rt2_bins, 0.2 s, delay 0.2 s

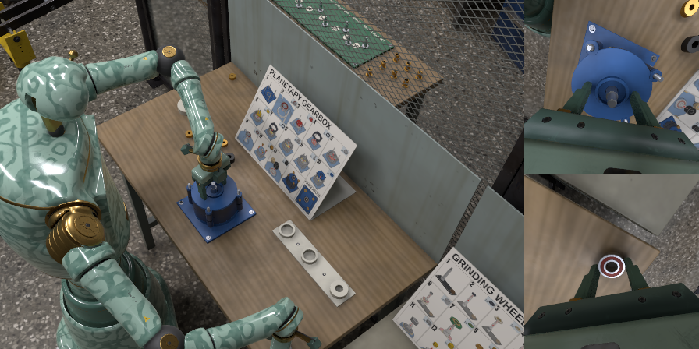R 483 -475 22, 1 0 -100, -50 -87 -1, 45. L 415 21 116, 0 1 -100, 87 49 0, 69. Base. Camera 281 -987 1511, 17 58 -80, 96 -28 0

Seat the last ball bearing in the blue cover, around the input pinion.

0 128 128 130 128 128 128 173 128 128 131 128 128 128 97 128 128 128
